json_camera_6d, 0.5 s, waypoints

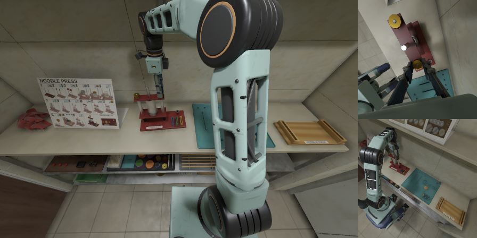R -96 -143 621, 0 65 76, 8 -75 65, 29. Base. Camera 616, 0 -65 -76
{"arm": {"position": [-0.096, -0.143, 0.621], "rotation": [-0.997, -0.061, 0.051, 0.079, -0.754, 0.652], "gripper": 0.029}, "base": [0.000, 0.000, 0.000]}

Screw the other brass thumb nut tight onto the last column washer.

{"arm": {"position": [-0.097, -0.144, 0.621], "rotation": [-0.413, -0.689, 0.596, 0.911, -0.312, 0.271], "gripper": 0.023}, "base": [0.000, 0.000, 0.000]}
